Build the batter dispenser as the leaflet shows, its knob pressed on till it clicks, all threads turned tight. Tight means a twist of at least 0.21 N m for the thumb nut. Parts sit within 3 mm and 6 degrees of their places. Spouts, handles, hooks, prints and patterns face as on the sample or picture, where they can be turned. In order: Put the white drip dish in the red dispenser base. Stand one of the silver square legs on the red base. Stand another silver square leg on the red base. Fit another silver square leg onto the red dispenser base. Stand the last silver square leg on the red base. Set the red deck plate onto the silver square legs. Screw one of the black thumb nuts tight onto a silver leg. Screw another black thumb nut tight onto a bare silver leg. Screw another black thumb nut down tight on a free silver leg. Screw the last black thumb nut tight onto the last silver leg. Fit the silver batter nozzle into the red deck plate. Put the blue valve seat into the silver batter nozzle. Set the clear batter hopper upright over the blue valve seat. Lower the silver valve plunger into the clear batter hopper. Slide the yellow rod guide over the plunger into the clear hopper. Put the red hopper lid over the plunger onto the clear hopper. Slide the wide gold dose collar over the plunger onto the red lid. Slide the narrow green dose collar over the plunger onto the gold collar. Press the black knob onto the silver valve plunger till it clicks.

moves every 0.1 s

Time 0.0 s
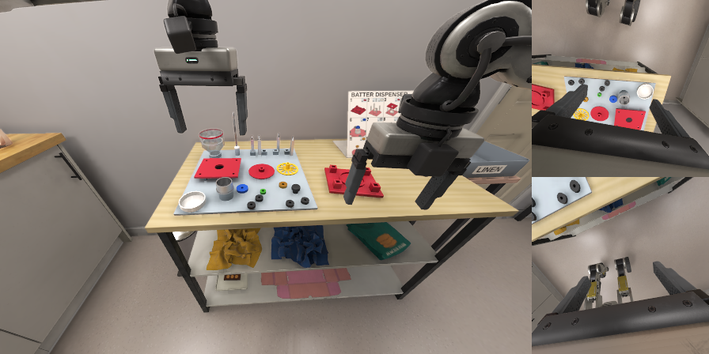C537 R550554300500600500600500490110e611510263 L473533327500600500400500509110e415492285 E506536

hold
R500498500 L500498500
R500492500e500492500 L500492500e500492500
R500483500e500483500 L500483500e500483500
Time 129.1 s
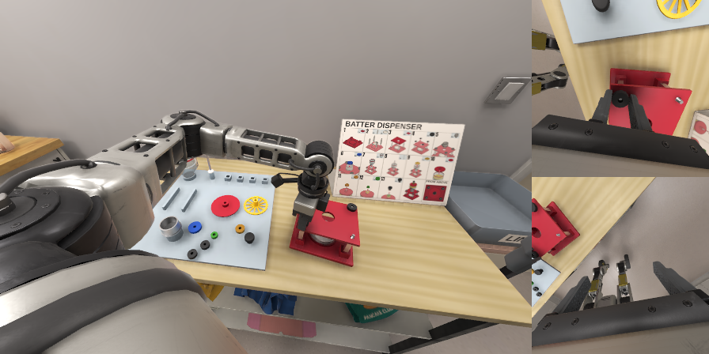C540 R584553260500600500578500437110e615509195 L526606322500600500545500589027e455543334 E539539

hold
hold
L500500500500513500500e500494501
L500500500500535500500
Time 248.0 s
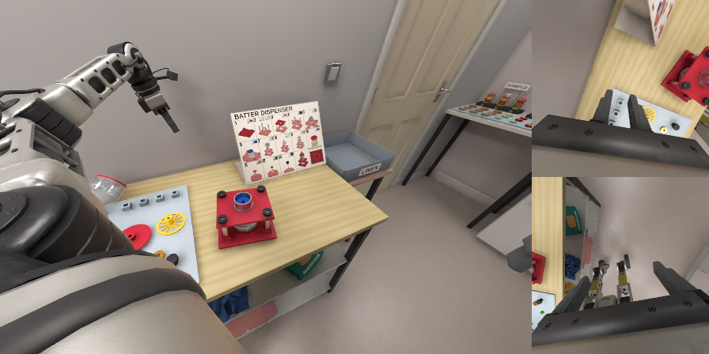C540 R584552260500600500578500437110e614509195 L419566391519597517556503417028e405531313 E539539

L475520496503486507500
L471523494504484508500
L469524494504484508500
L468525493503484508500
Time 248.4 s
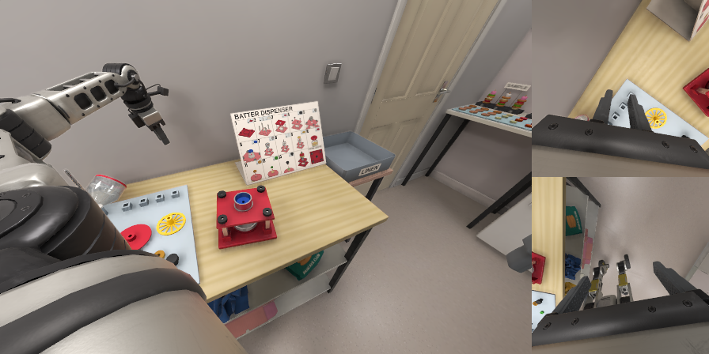C540 R584552260500600500578500437110e614509195 L408575389505597524571514431028e398531305 E539539

L469525493503484509500
L469525493503484509500
L469524493502484509500
L468524492501484509500
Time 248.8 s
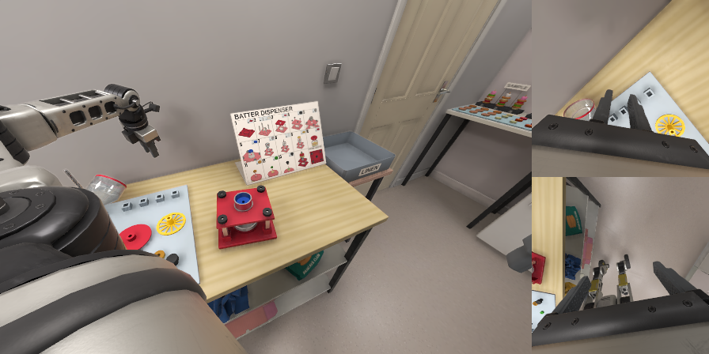C540 R584552260500600500578500437110e614509195 L392588385483595526584528454028e394531300 E539539

L469524492501484509500
L469524492501485509500
L469524491500485509500
L469524491499485509500
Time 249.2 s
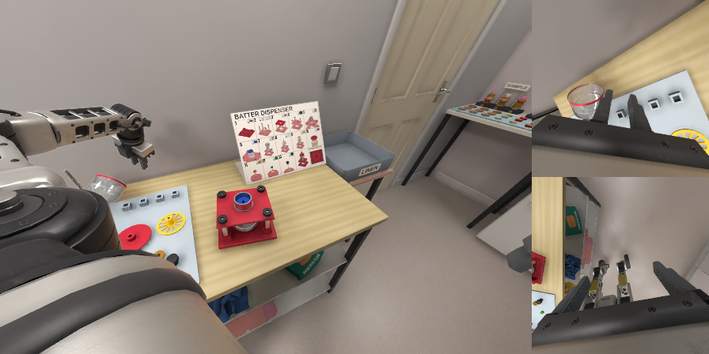C540 R584552260500600500578500437110e614509195 L378598381464591520588540475028e394530300 E539539

L470523491499485509500
L471522491499486509500
L474520492498487508500
L483514494498491506500
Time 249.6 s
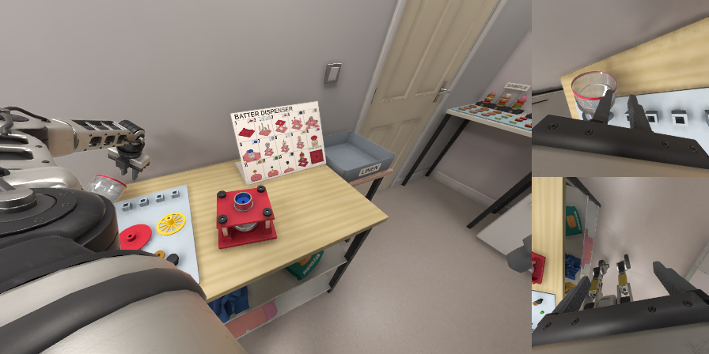C540 R584552260500600500578500437110e614509195 L366608378450586509586551492028e398533306 E539539

L491507497499495503500
L496503498500498501500
L498502499500499501500
L499501500
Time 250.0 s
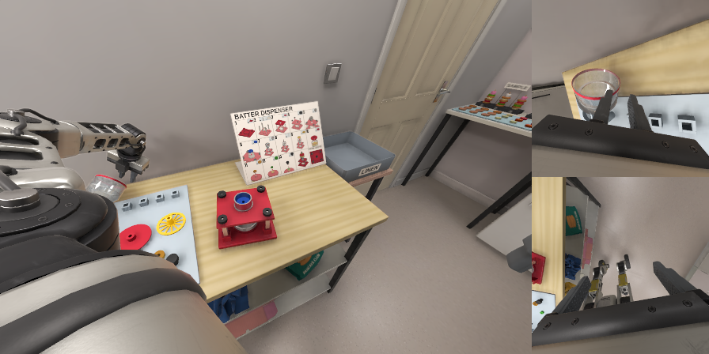C540 R584552260500600500578500437110e614509195 L364609377447585507585553494028e400534307 E539539

hold
L500500500
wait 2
L496496497502499500540
L491492494504499501540
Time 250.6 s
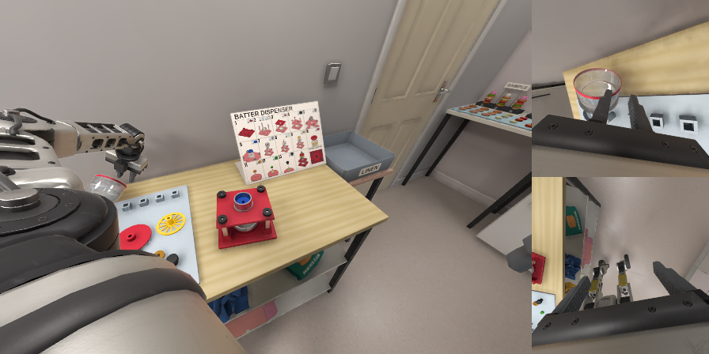C540 R584552260500600500578500437110e614509195 L363608376447584508584553496046e399533306 E539539

L487489492506499502540
L485488491507499502540e486494481
L483490491507498502540e487496482
L483494493506498502500
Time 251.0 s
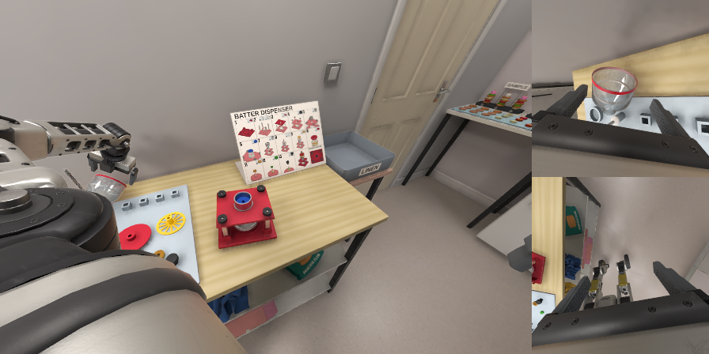C540 R584552260500600500578500437110e614509195 L356603373444581516583556504110e394530299 E539539

L485502497
L487509500501500501500
L490512502
L491512502
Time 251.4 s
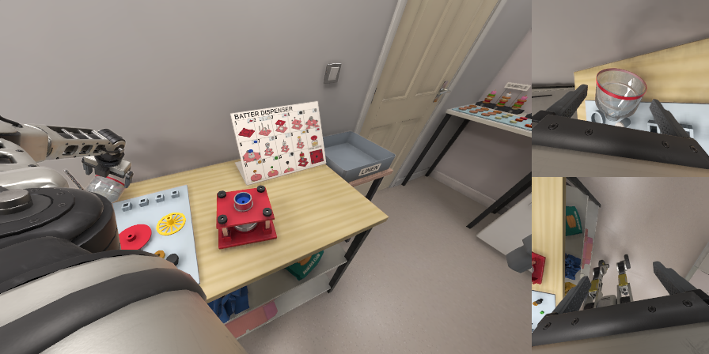C540 R584552260500600500578500437110e614509195 L351607372443580517582557505110e394531299 E539539

L493511503
L494509502
L496505501
L497502500
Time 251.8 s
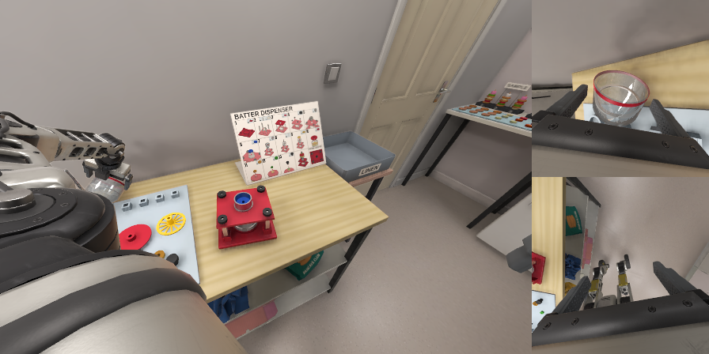C540 R584552260500600500578500437110e614509195 L348611373443580517582557505110e396532302 E539539

L499502500
hold
hold
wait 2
L498503501
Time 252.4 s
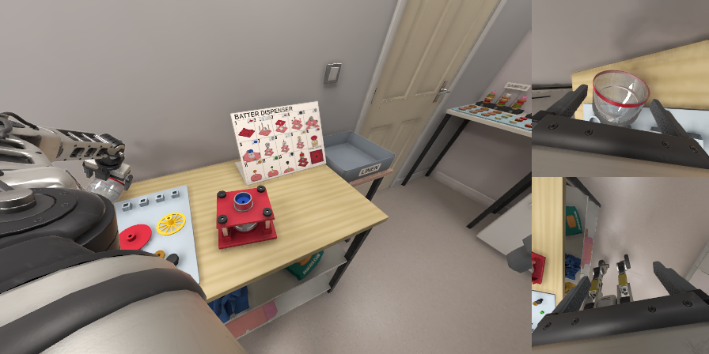C540 R584552260500600500578500437110e614509195 L348611373443580517582557505110e396532303 E539539

L495507502
L494509502
L494510502
L494510501
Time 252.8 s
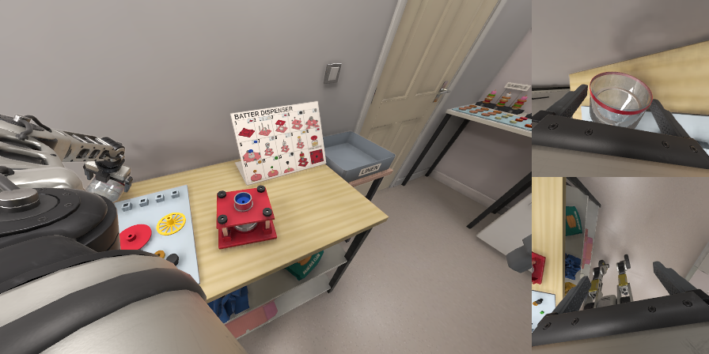C540 R584552260500600500578500437110e614509195 L346615374443580517582557505110e399534306 E539539

L494509502
L493509502
L494509502
L496506502
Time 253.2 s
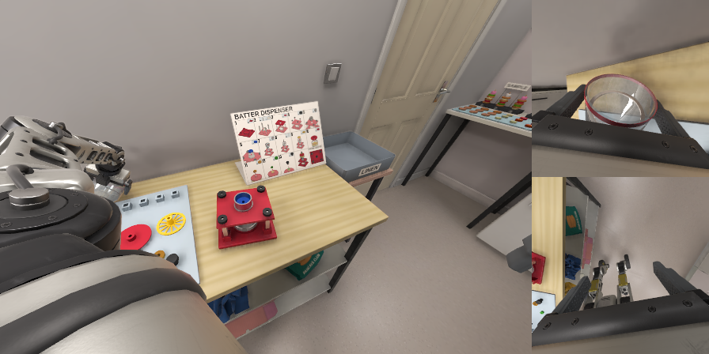C540 R584552260500600500578500437110e614509195 L343619375443580517582557505110e403538310 E539539

L498502501
L499500500
hold
hold
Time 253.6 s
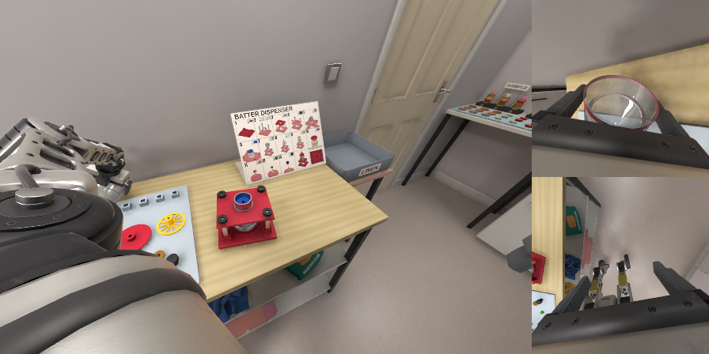C540 R584552260500600500578500437110e614509195 L342619375443580517582557505110e404539311 E539539

L500500500500500500484
hold
hold
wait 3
L500495501501501499500
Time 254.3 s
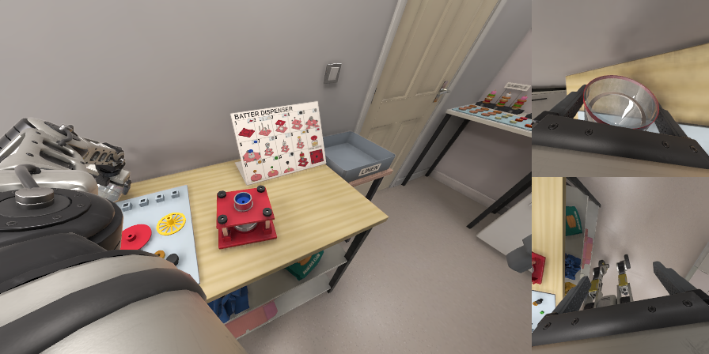C540 R584552260500600500578500437110e614509195 L342619375443580517582557505104e404539311 E539539

L501489503502503498500
L502484504502505497500
L504482505502506497500
L506481506503507496500
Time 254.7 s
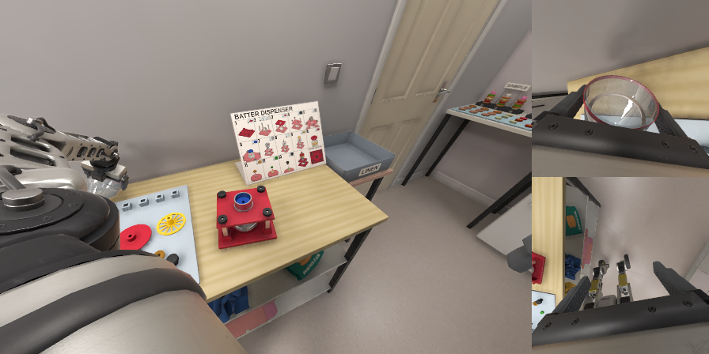C540 R584552260500600500578500437110e614509195 L343613377448582523584554501104e399534306 E539539

L509481506504508495500
L511480505504509494500
L514479504504510494500e485494476
L518478503505512494500e484497473
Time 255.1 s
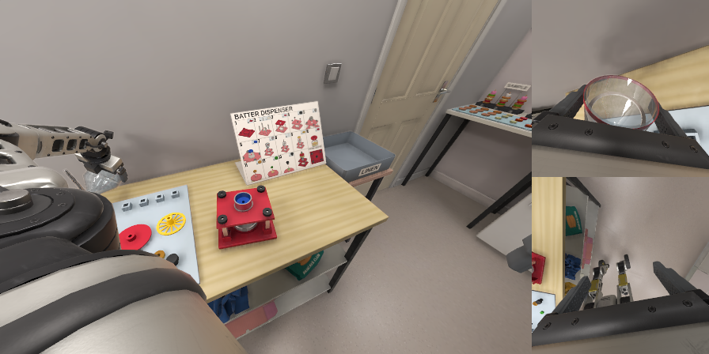C540 R584552260500600500578500437110e614509195 L348604379459584535588547492104e393530297 E539539

L522477503506513493500e486496472
L526476501506513492500e488495474
L530476500506514491500
L532477498506515491500
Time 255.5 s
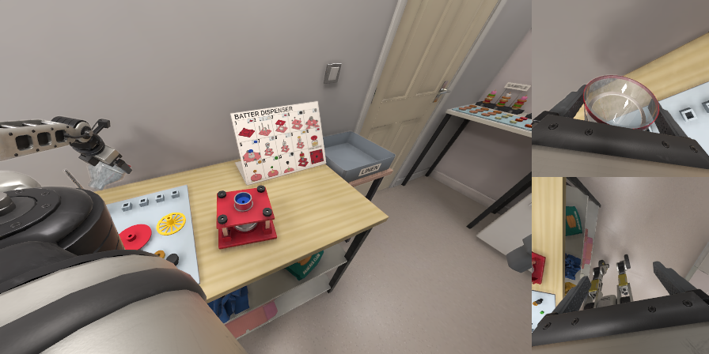C540 R584552260500600500578500437110e614509195 L359594380477584549590538478104e387529285 E539539

L534479496506514491500
L536480495506514491500
L538481494505514491500
L539482493505514490500
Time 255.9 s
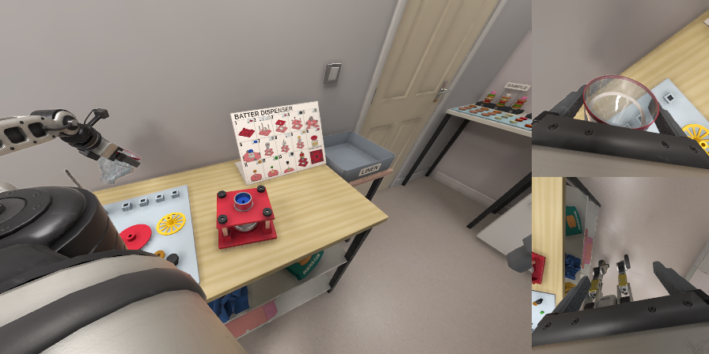C540 R584552260500600500578500437110e614509195 L375585378500581559588528461104e384529275 E539539

L540483492505515490500e496513482
L542484490505515491500
L543486489505514491500
L543487488505514490500
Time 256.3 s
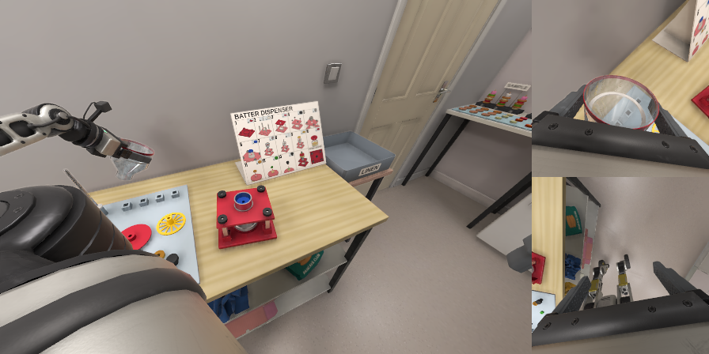C540 R584552260500600500578500437110e614509195 L394578374525574563581520444104e383534267 E539539

L544487487504514490500
L545488485504514490500e500514490
L545489484504514490500e501518492
L545491484503515489500
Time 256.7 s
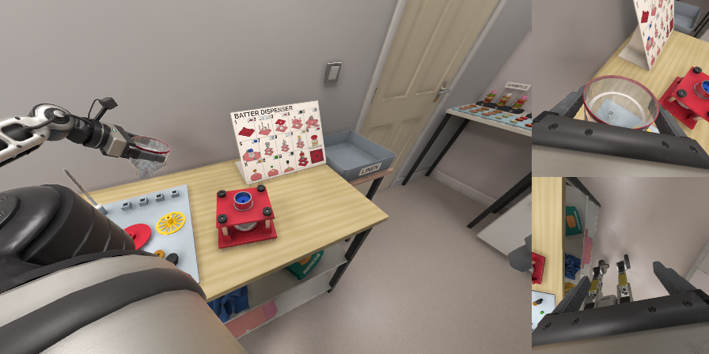C540 R584552260500600500578500437110e614508195 L413572367548564559569513429104e383539262 E539539

L545492484503514489500
L545494482503514490500
L544493481503514490500
L543495481503514490500e504519501
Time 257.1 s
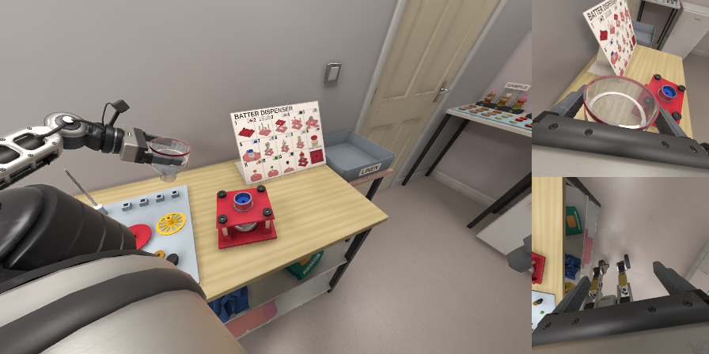C540 R584552260500600500578500437110e614509195 L433569359570552549554507416104e384546261 E539539

L543497481502515490500
L542498481502515489500
L541499480502515490500
L539500479501514490500
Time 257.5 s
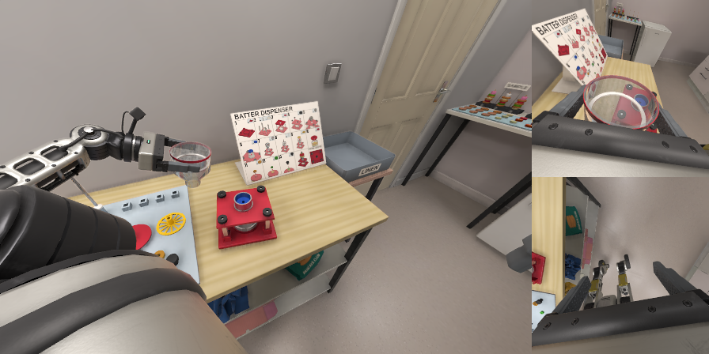C540 R584552260500600500578500437110e614509195 L452568351586538533535503406104e386553263 E539539

L537502479501514490500e506517508
L535504480501514490500
L531504482500514491500
L521503487500510494500
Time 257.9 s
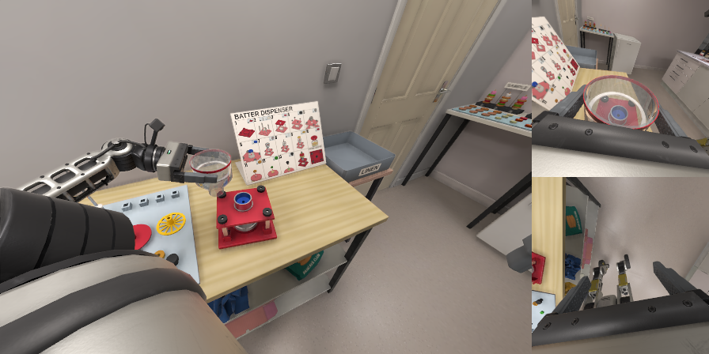C540 R584552260500600500578500437110e614509195 L468570342596524513514500401104e388559268 E539539

L510502493500505497500
L504501496500503499500
L502501498
hold
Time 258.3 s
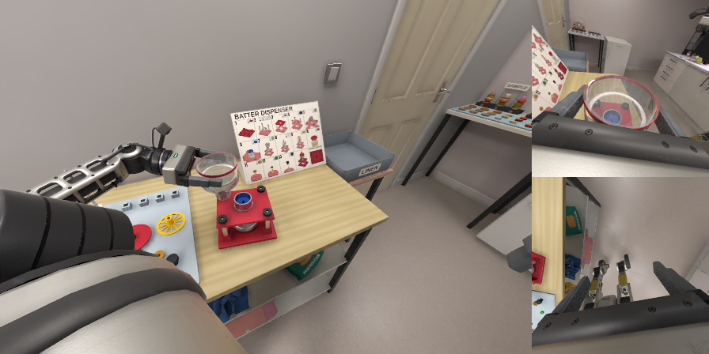C540 R584552260500600500578500437110e614509195 L471570340597521508508500400104e389560269 E539539

L501500500500500499500
L500500500
hold
hold
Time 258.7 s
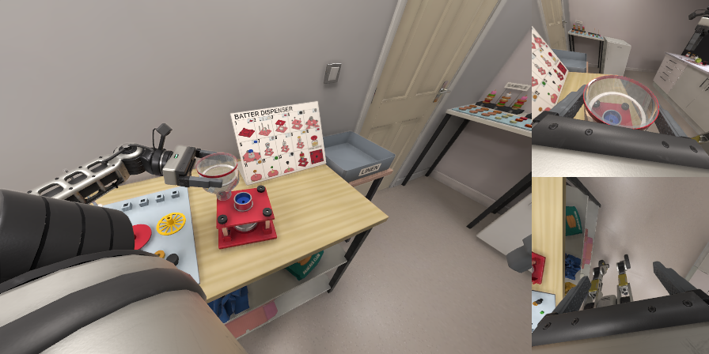C540 R584552260500600500578500437110e614509195 L471570340598521508508500400104e389561269 E539539

hold
L508500500
L517501501
L524501502500500501500
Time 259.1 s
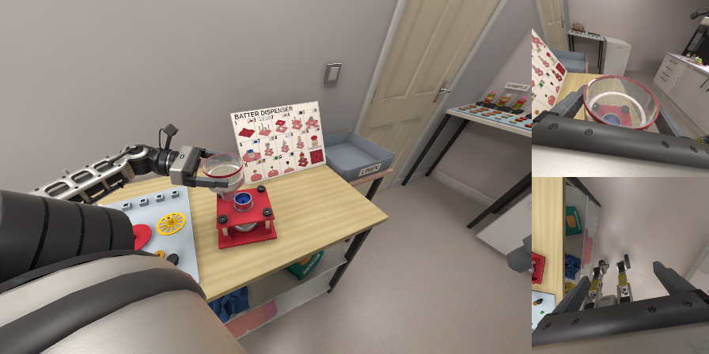C540 R584552260500600500578500437110e614509195 L476571340597521508508500400104e389560271 E539539

L527502502
L523504502
L515506501
L507507501e503505503
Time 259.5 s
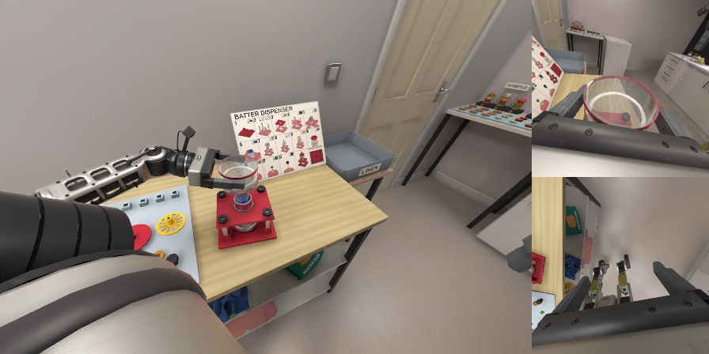C540 R584552260500600500578500437110e614509195 L485573341597521508508500400104e390559277 E539539

L502507500
L500509500
L500511500
L500510500
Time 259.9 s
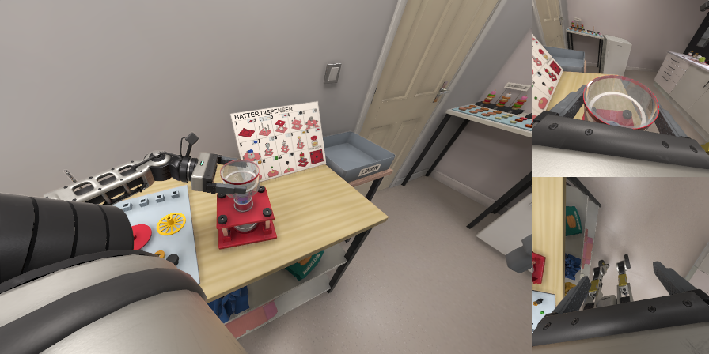C540 R584553260500600500578500437110e614509195 L485578341597521508508500400104e391561277 E539539

L499508500
L499504500
hold
hold
L500501500500500500510
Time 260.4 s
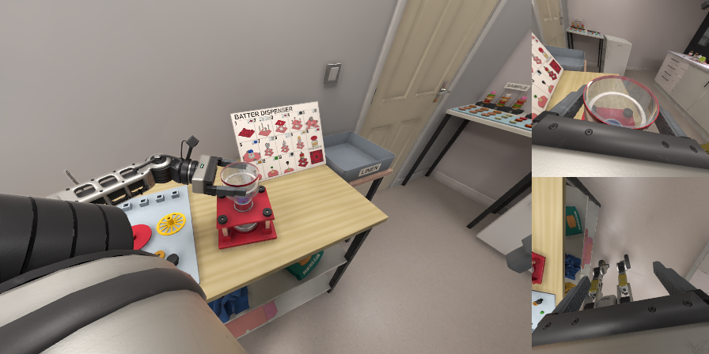C540 R584553260500600500578500437110e614509195 L485579341597521508508500400104e391562277 E539539

hold
hold
hold
L498499500
L493497499
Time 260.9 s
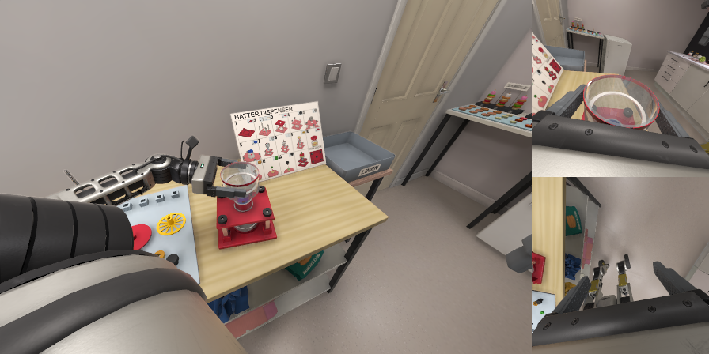C540 R584553260500600500578500437110e614509195 L485579341597521508508500400110e391562277 E539539

L488496499
L484495498
L480493498500500501500
L477490498500500503500
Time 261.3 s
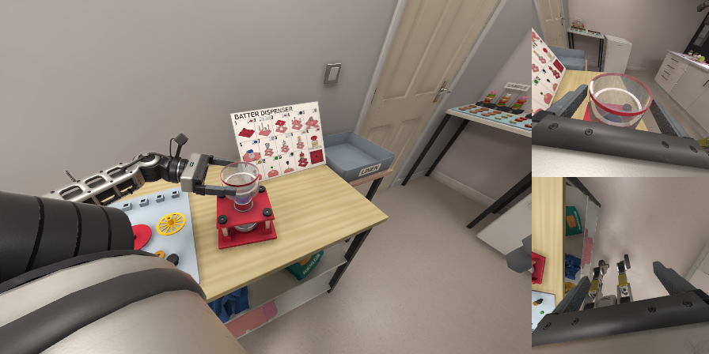C540 R584553260500600500578500437110e614509195 L478577340597522508508500400110e390561272 E539539

L473486498500500505500
L470482498499500508500
L473483498499500508500e495489492
L482488498500500506500
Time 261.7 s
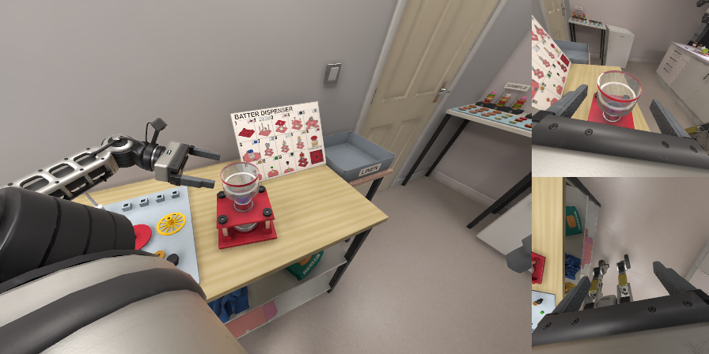C540 R584553260500600500578500437110e615509195 L467570339595531508509500400110e387556268 E539539

L490493499500500504500
hold
hold
hold
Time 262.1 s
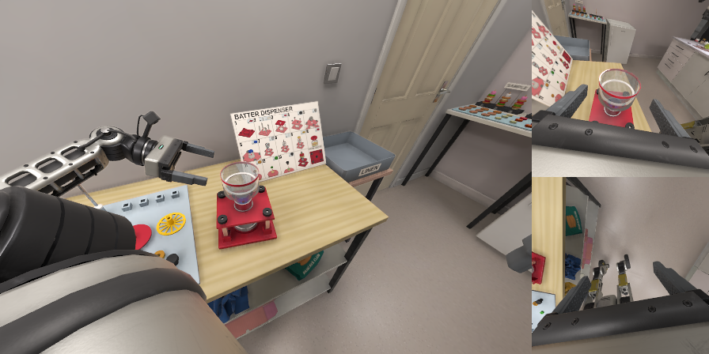C540 R584553260500600500578500437110e614509195 L463568339593535508508501400110e386554267 E539539

hold
B500500501
B500500508
B500500520
L499500500 B500500534
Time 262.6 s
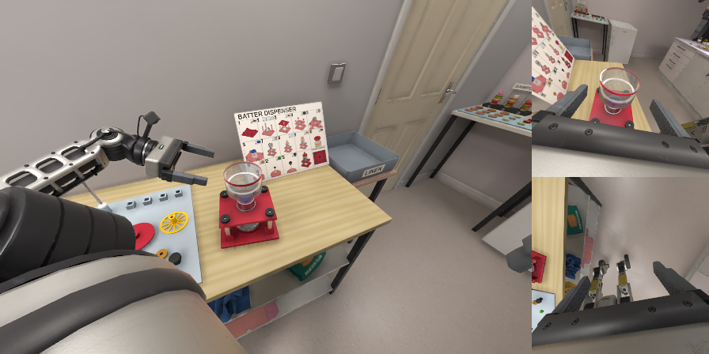C539 R584553260500600500578500437110e614509195 L463568339593535508508501400110e386554267 E539539

R499500501 B500500547
B500500558
L499500500 B500500566
B500500570
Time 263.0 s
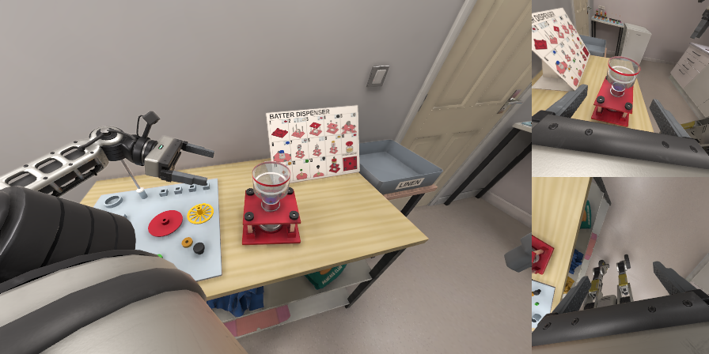C540 R583553260500600500578500437110e614509196 L463568339593535508508501400110e386554267 E539539

L499500500 B500500571
B500500570
B500500565
B500500558
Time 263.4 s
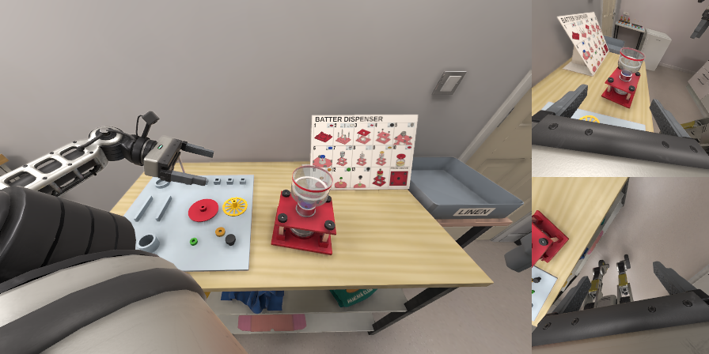C540 R583553260500600500578500437110e615509198 L462568339593535508509501400110e385554264 E539539

B500500548
L501500500 B500500535
B500500521
L502500500
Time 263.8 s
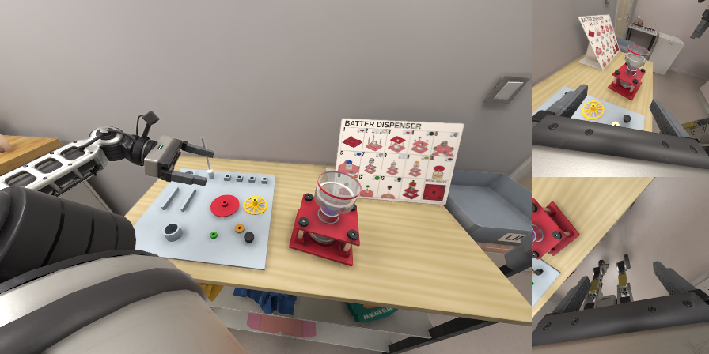C540 R583553260500600500578500437110e614509196 L463568339593535508509501400110e387554267 E539539

R501500499
hold
hold
hold
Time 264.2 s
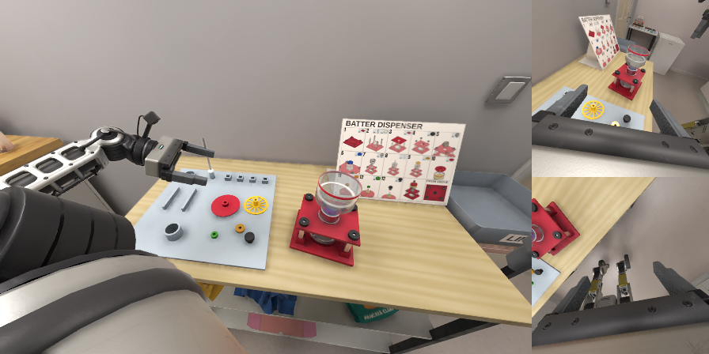C540 R584553260500600500578500437110e614509195 L463568339593535508508501400110e386554267 E539539

L499496504500499502460
L497493509500497504460
L494494518499495508460
L491496527498493511460
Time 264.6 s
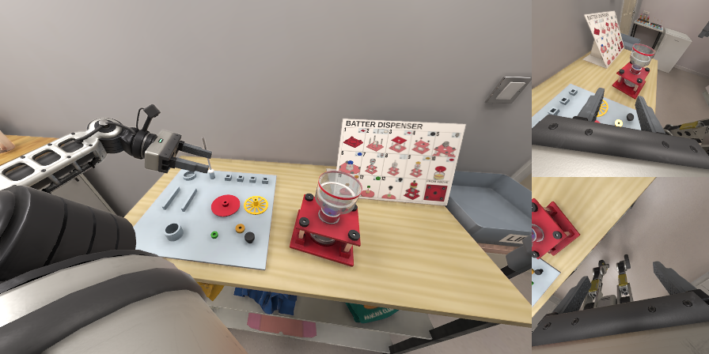C539 R584553260500600500578500437110e614509195 L461565343590541512513501401052e386551270 E539539

L490499531498491513475
L489502532498490514500
L488503532497490514500e503484523
L488504533496490514500e505486525
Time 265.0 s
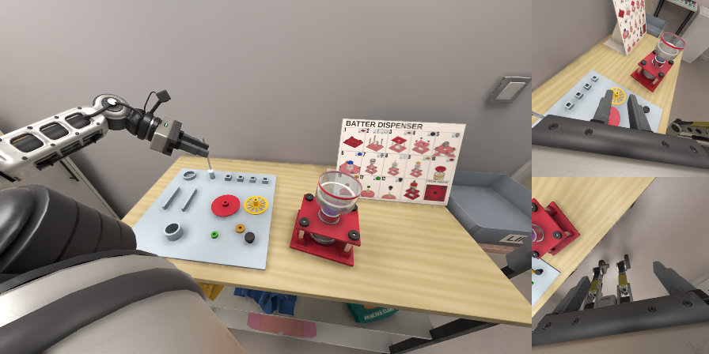C539 R584553260500600500578500437110e614509195 L456566357577559522526501403027e386543280 E539539

L488504532495490514500e507487526
L488505532495491514500
L487505531495491513500
L488505531495490513500
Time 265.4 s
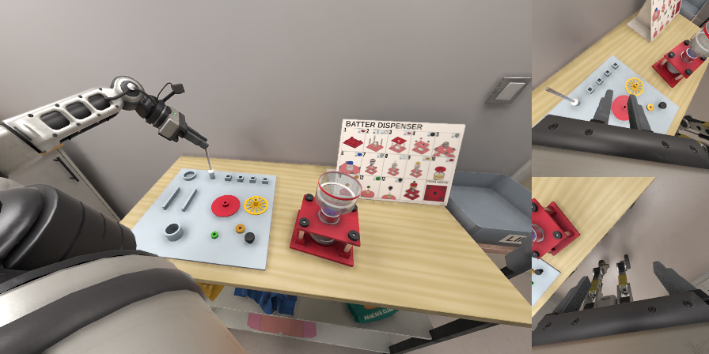C540 R584553260500600500578500437110e614509195 L451568371560576526539500408027e390537292 E539539

L488505531494490513500
L487505531493490513500
L487505530493490513500
L488505530493491512500
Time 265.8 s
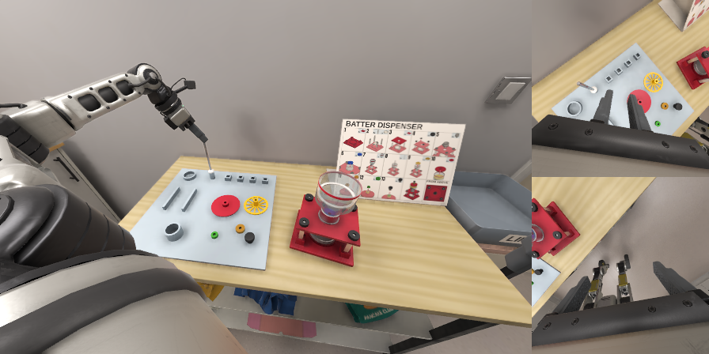C540 R584553260500600500578500437110e615509195 L446570384542587525551500414027e398533305 E539539

L487506530492491512500
L487506530492490512500
L488505528492491511500
L490505525492492510500
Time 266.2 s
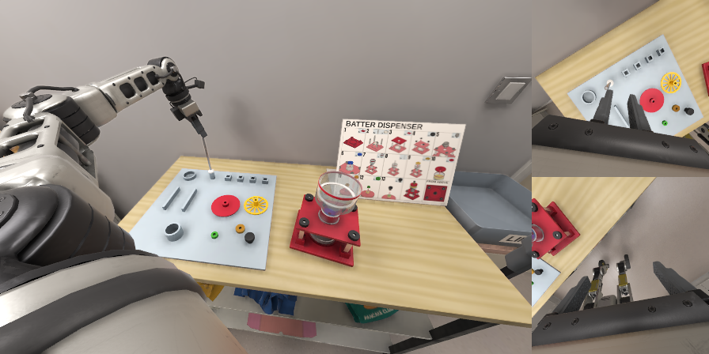C540 R584553260500600500578500437110e615509195 L440573397523596518563500422027e412530319 E539539

L493504517494494507500
L496503509497497504500
L497502504
L499502502500499501500
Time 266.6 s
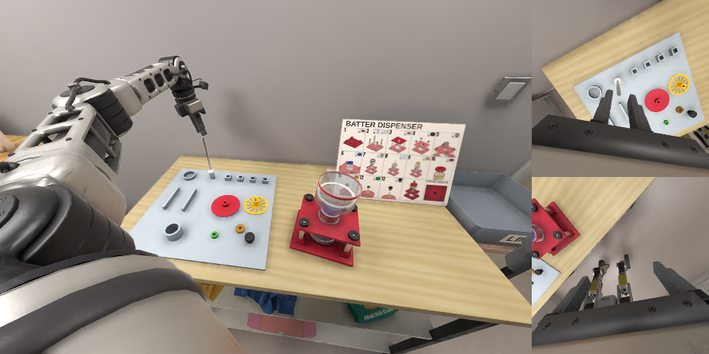C540 R584553260500600500578500437110e615509195 L438574403513598512569500427027e422528325 E539539

hold
hold
hold
L499500500
